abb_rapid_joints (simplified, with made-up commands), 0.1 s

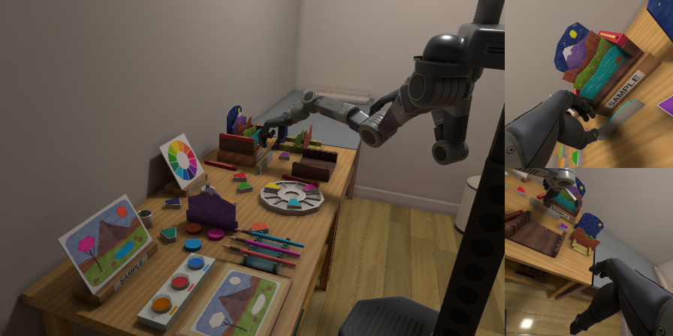R joints 97 8 -62 142 28 -110 -15, 318 -288 191, 0 0 -100, 100 0 0, 96, tips 15 -12 123, 21 106 124, 4 106 125, -13 107 122, -28 104 102. L joints -42 55 33 41 -71 -66 39, 656 39 96, 5 39 -92, -96 -24 -15, 20, tips 15 -29 124, 24 -63 126, 6 -65 125, -10 -40 67, -22 -39 60. Torso joints 620. Base. Camera -83 1232 621, 51 -76 -41, -82 -58 4
T_ROB_R: MoveAbsJ [97.0,8.1,-62.2,141.9,28.2,-109.9,-14.7], v10, fine, tool0;
T_ROB_R: g_MoveTo 96.0;
T_ROB_R: Set_thumb [14.9,-12.0,123.1];
T_ROB_R: Set_index [21.1,105.6,124.2];
T_ROB_R: Set_middle [3.9,106.3,125.3];
T_ROB_R: Set_ring [-12.6,106.7,121.6];
T_ROB_R: Set_little [-28.2,104.3,102.2];
T_ROB_L: MoveAbsJ [-42.0,54.6,33.0,41.4,-71.2,-66.3,39.0], v10, fine, tool0;
T_ROB_L: g_MoveTo 19.7;
T_ROB_L: Set_thumb [15.2,-29.3,124.4];
T_ROB_L: Set_index [23.9,-63.1,125.9];
T_ROB_L: Set_middle [5.8,-64.9,125.5];
T_ROB_L: Set_ring [-9.5,-40.2,66.6];
T_ROB_L: Set_little [-21.5,-38.8,59.9];
Set_torso [619.8];
Set_base [0.0,0.0,0.0];

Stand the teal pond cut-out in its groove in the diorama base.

T_ROB_R: MoveAbsJ [97.1,8.1,-62.1,142.0,28.2,-110.0,-14.8], v10, fine, tool0;
T_ROB_L: MoveAbsJ [-39.5,55.9,30.8,33.5,-74.1,-64.2,45.8], v400, fine, tool0;
T_ROB_L: g_MoveTo 16.2;
T_ROB_L: Set_thumb [15.2,-30.3,123.4];
T_ROB_L: Set_index [23.9,-61.1,124.8];
T_ROB_L: Set_middle [5.8,-62.9,124.5];
T_ROB_L: Set_ring [-9.5,-40.3,66.5];
T_ROB_L: Set_little [-21.5,-38.9,59.5];
Set_base [0.1,0.0,0.0];
